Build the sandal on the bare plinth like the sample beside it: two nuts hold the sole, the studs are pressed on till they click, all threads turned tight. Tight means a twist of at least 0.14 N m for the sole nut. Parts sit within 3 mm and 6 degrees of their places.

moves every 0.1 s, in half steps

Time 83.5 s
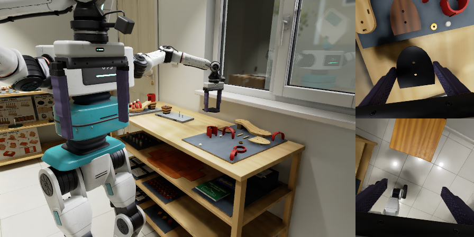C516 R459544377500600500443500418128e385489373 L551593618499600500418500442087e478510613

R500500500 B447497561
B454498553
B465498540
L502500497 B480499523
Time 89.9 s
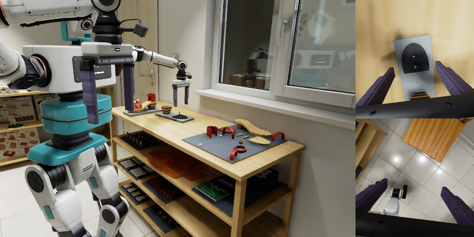C516 R460544399500600500458500409128e388489382 L509595653500600500430500428097e438510635

hold
hold
hold
L509494492500486500515
L520490480500470500500
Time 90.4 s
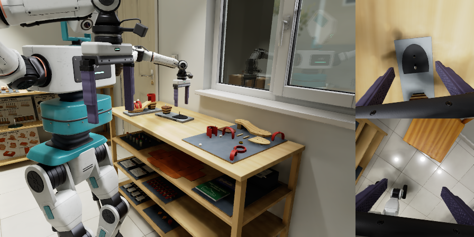C516 R460544399500600500458500409128e388489382 L510594652500600500436500423097e439510635

L533492470502452501500
L542498462500438500500
L546504457500430500500
L548504454500426500500
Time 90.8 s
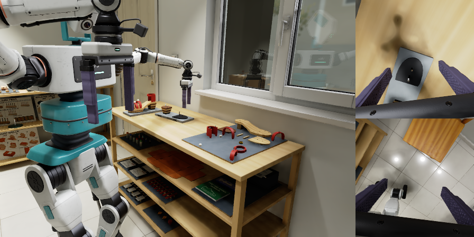C516 R460544399500600500458500409128e388489382 L518593644500600500471500404112e445512633

L548504454500426500500
L548504454500426500500
L547504455500426500500
L549504457501428498500
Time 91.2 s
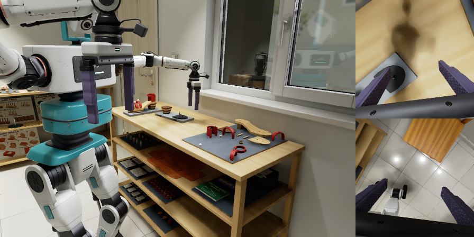C516 R460544399500600500458500409128e388489382 L530594633499600500533500406112e455519630

L547504458501430498500
L543504460500434500500
L537504465500444500500
L530504470501454498500
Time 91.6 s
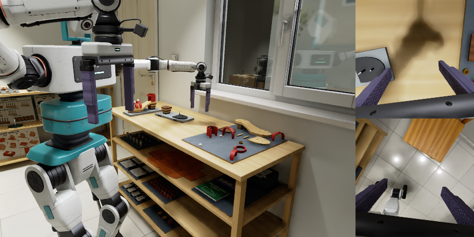C516 R460544399500600500458500409128e388489382 L539595625499600500572500430112e463525625

L521502479501466498500
L515500487500478500500
L508500493500488500500
hold
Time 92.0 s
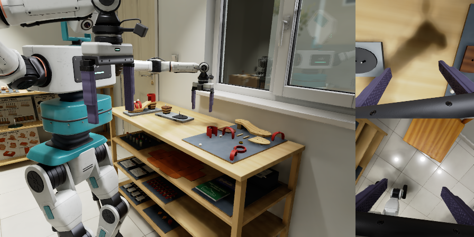C516 R460544399500600500458500409128e388489382 L542595622499600500581500442112e467527623

hold
hold
hold
B504500497
B513500489
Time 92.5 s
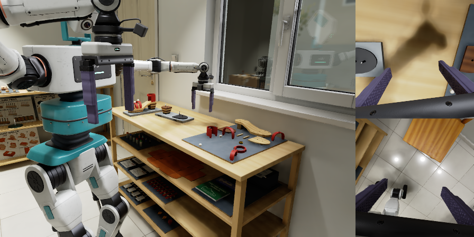C516 R460544399500600500458500409128e388489382 L542595622500600500581500442112e467527623

B527499477
L504502495 B541499466
R504504495 B551498457
B557498452
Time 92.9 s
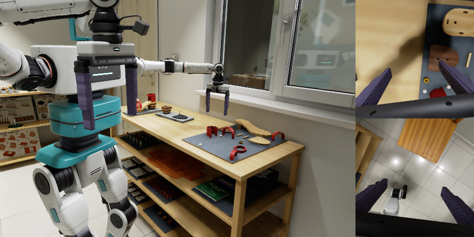C516 R463544385500600500449500414128e390489375 L566595599500600500575500434112e492527607

R498500499 L501500498 B560497449
B559497450
B554498454
B546498461
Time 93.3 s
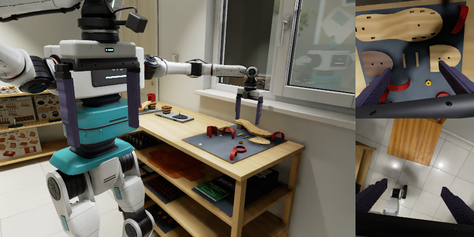C516 R466544362500600500437500423128e392489363 L600596558499600501564501423112e528528577

B535499470
L498498503 B521499481
hold
R499498504 L498498506
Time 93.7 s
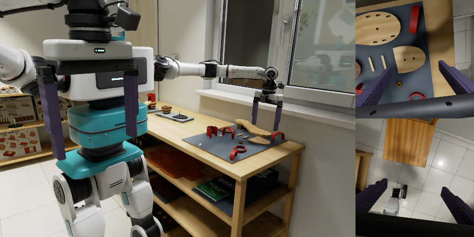C516 R466544352500600500432500427128e392489358 L612596539499600501559501420112e541528563

hold
hold
hold
hold
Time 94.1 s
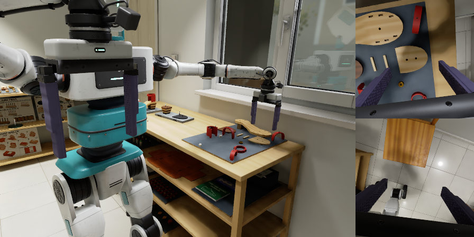C516 R466544353500600500432500427128e392489358 L611595540500600500560500420112e540527564

hold
L500522507500498500500
L499544512500496500500
L500556510
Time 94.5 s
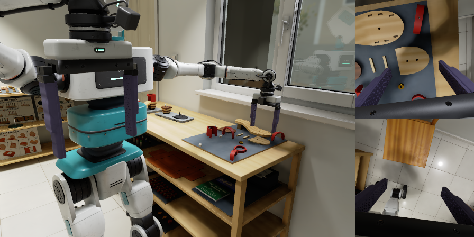C516 R466544353500600500432500427128e392489358 L611600542500600500561501421112e540528564

L499558504
L499548502
L502534501
L500518500
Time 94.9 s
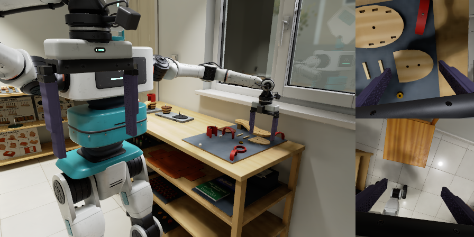C516 R466544353500600500432500427128e392489358 L611610542500600500561500421112e540530563

hold
hold
hold
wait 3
L500500503
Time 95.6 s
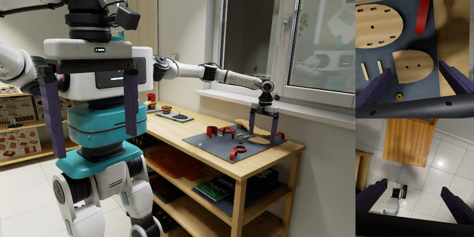C516 R466544353500600500432500427128e392489358 L611611542500600500561500421112e540530563

hold
hold
hold
L498512499
L498526499
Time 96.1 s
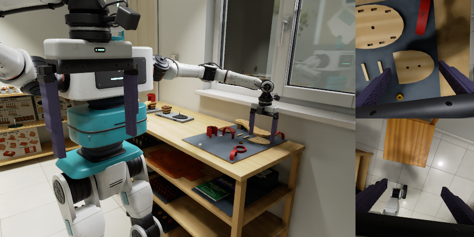C516 R466544353500600500432500427128e392489358 L611612543500600500561500421112e540531563

L500528500
L500522500
L500512500
hold
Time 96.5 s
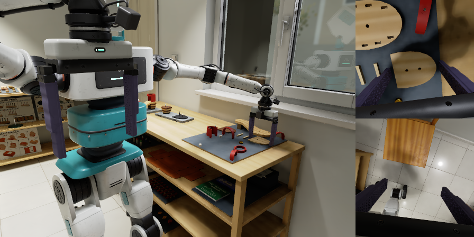C516 R466544353500600500432500427128e392489358 L611617543500600500561500421112e541532562

hold
L500500500500500500460
L500500500500500500460
L500500500500500500460
L500500500500500500460
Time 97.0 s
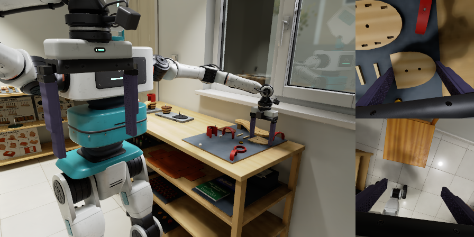C516 R466544353500600500432500427128e392489358 L611617543500600500561500421097e541532562

L500500500500500500490
L500498500500500500490
L500498500500500500490
hold
L500500500
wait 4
L500478500
L500452500
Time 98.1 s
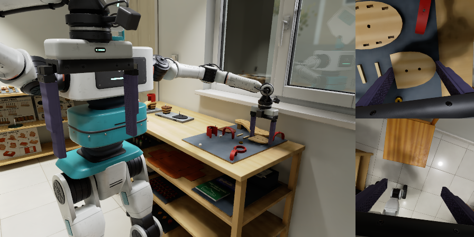C516 R466544353500600500432500427128e392489358 L611614543500600500561500421097e541532563

L498426506
L491414515500502500500
L473430545500506500500
L455456574499510502500
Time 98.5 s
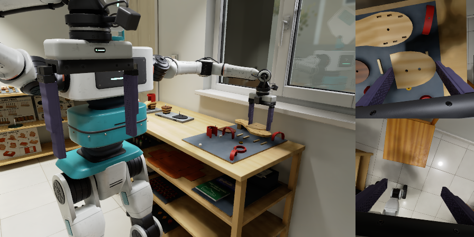C516 R466544352500600500432500427128e392489358 L607598549501600501558500419097e536524569

L445476591499512502500
L442484594499512502500
L442488592500512503500e446446537
L448490587500510500500e448458531
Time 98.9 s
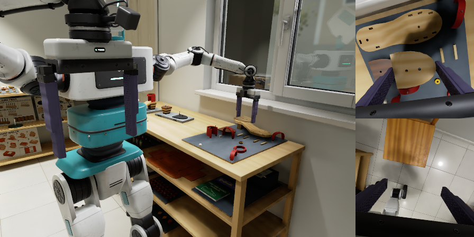C516 R466544353500600500432500427128e392489358 L595595569500600500551500414097e524511579

L457494573500508500500e457468523
L465494559502508501500e468480516
L474496543502506501500
L482498529
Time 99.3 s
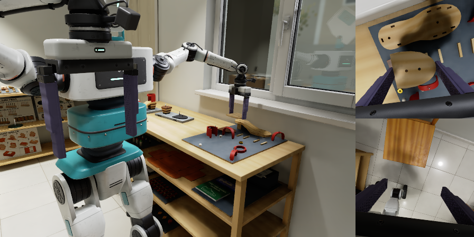C516 R466544353500600500432500427128e392490358 L588594581500600500547500411097e516506583

L491498515500502500500
hold
hold
hold
B496500504
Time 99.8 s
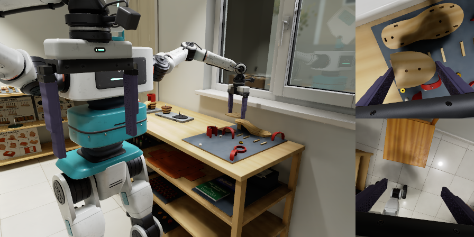C516 R466544353500600500432500427128e392490358 L587593582500600500546500411097e515505583

B485500514
B471499529
R498496506 L497498508 B457498543
B447498553
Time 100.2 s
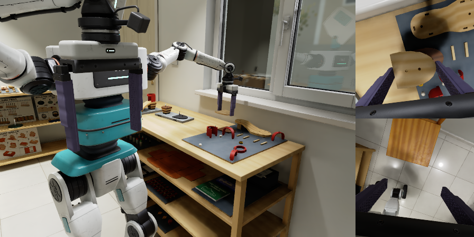C516 R468544363500600500438500421128e393490363 L570594602500600501553501415097e498505597

B442497558
L497500500 B442497558
B447497554
B455498546
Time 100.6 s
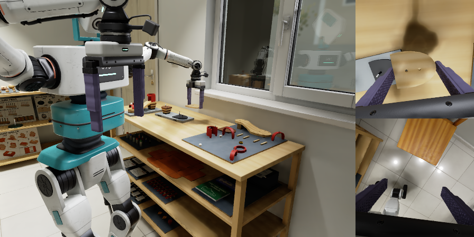C516 R467543388500600500453500412128e395490374 L527593640500600500567500426097e457505623

L502500497 B467499534
B482499519
L505500496500500503500
R502504494 L506500495
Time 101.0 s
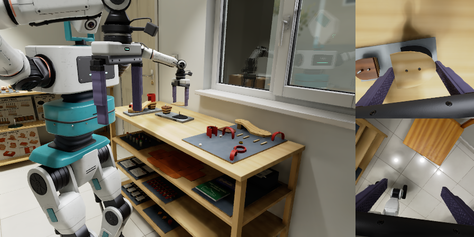C516 R466543397500600500459500409128e395489378 L508593653500600500572500430097e440505631

hold
hold
hold
hold
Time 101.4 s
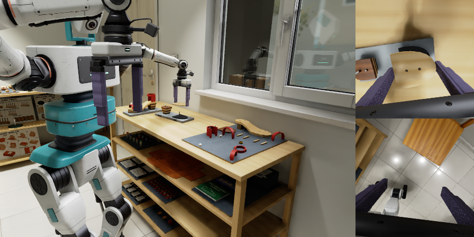C516 R466544396500600500458500409128e395490378 L510593652499600500572500430097e441505630

hold
L501520498
L501540498
L501548498
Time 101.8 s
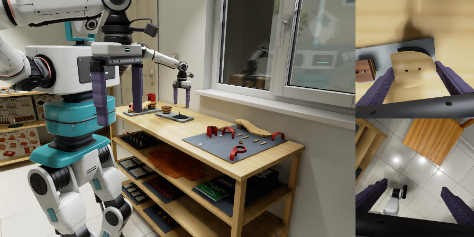C516 R466544396500600500459500409128e395490378 L510596652499600500572500430097e442506630

L500542500
L500530500
L500520500
L498512499
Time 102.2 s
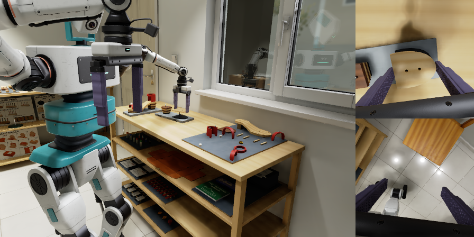C516 R466544396500600500459500409128e395490378 L510605652499600500572500430097e444508630

hold
hold
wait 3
L503498500
hold
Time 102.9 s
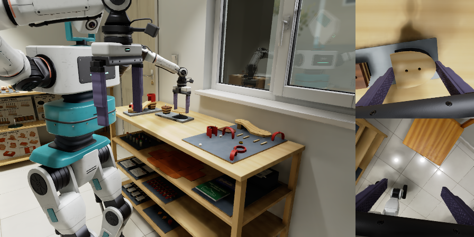C516 R466544396500600500459500409128e395490378 L510605652500600500572500430097e444508630

hold
hold
L500506500
L500514500
L500520500
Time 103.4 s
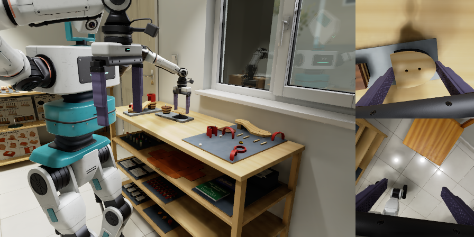C516 R466544396500600500459500409128e395490378 L510607652500600500572500430097e445509630

L500522500
L500528500
L500534500
L500530500
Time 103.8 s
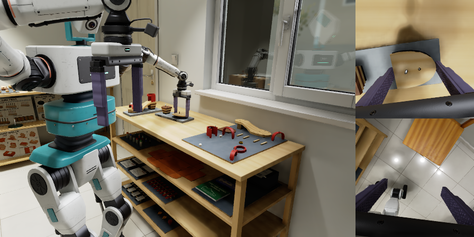C516 R466544396500600500459500409128e395490378 L510613652499600500572500430097e447511630

L500520500
hold
hold
hold
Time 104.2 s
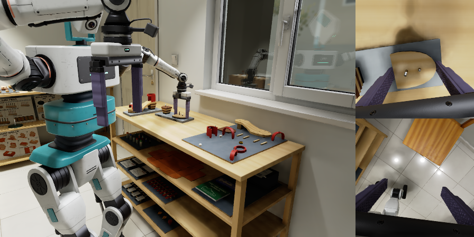C516 R466544396500600500459500409128e395490378 L510614652500600500572500430097e448511630

L500504500
L500502500500500500510
L500500500
hold
hold
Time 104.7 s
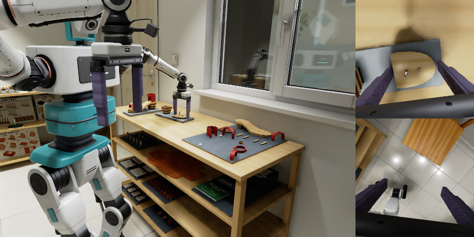C516 R466544396500600500459500409128e395490378 L510614652500600500572500430107e448511630

hold
hold
L500496500
L500480500
L500462500
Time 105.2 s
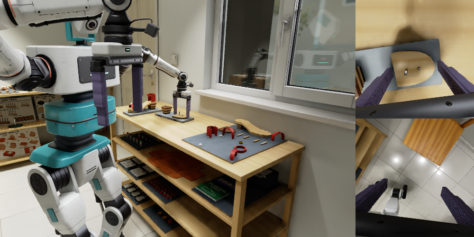C516 R466544396500600500459500409128e395490378 L510613652500600500572500430107e447510630

L500452500
L500448500
L500448500e482494504
L500450500e480494503
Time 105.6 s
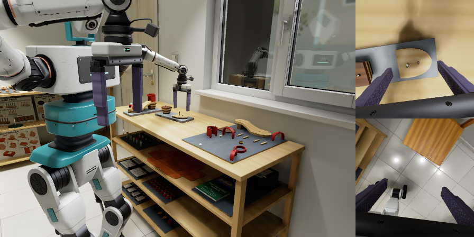C516 R466544396500600500459500409128e395490378 L510600652500600500572500430107e443507630

L500458500
L500468500
L500482500
hold
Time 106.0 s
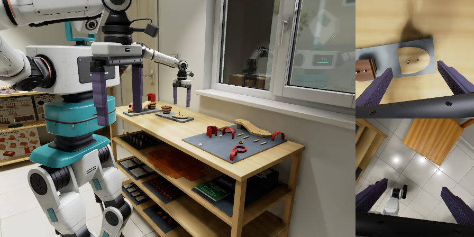C516 R466544396500600500459500409128e395490378 L510594652500600500572500430107e441505630

hold
hold
L519494482500500500505
L541490463
L565496442
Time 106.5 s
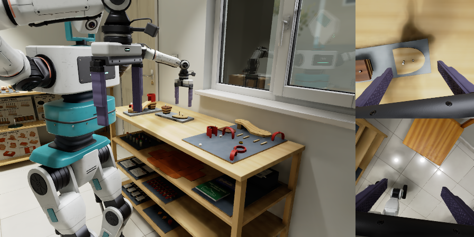C516 R466544396500600500459500409128e395490378 L514593648500600500572500430107e444507630

L581504428500498500500
L589508420
L587508420
L577506430
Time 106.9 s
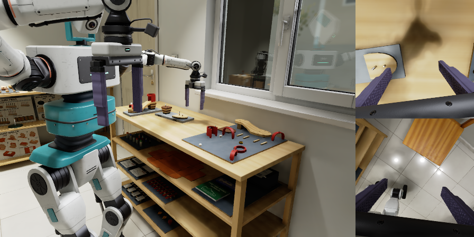C516 R466544396500600500459500409128e395490378 L532594631500600500572500431112e458518627

L563504445500498500500
L546504460
L532502472
L515500487
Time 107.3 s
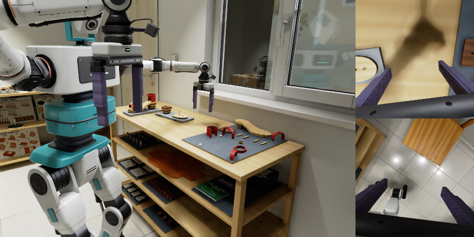C516 R466544396500600500459500409128e395490378 L543595622499600500573501431112e469527621

L505500496
hold
hold
B502500499
B510500489
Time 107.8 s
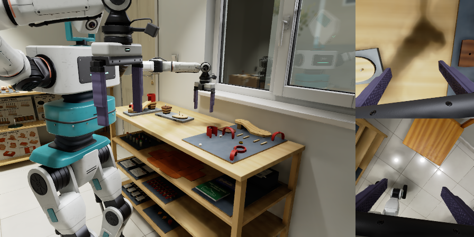C516 R466544396500600500458500409128e395490378 L544595621500600500573500431112e469527621

B524499472
L504502495 B538498456
R503504492 B544498451
L504500495 B539499457
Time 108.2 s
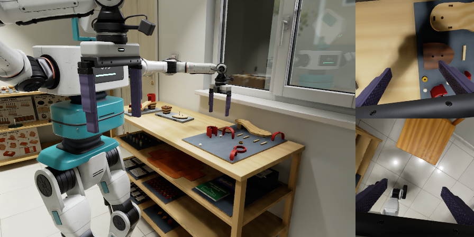C516 R466544381500600500448500414128e392490372 L569595596499600500564500423112e494527604

L499498502 B524500472
L496498505
R497496508 L494498508
hold
